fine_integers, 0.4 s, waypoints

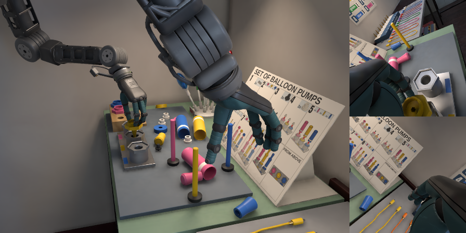R 513 -487 1026, 0 1 -100, 97 25 0, 96, tips 15 -12 123, 21 106 124, 4 106 125, -13 107 122. L 398 24 885, 1 -1 -100, -47 88 -1, 31, tips 15 -22 124, 24 -68 125, 6 -68 124, -10 -43 56. Base. Camera 282 -913 1285, 25 89 -38, 96 -27 -1
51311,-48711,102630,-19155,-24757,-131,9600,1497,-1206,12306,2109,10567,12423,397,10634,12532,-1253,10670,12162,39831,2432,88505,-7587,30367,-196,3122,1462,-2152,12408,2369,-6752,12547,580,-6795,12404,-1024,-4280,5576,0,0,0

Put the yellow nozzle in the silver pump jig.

51349,-48716,102650,-19155,-24758,-140,9600,1492,-1200,12307,2112,10562,12425,393,10631,12533,-1256,10666,12164,39877,2547,87627,-7852,30393,-303,1673,1736,-4140,11912,2189,-5398,12157,641,-6175,12213,-1021,-4240,5598,19,5,0
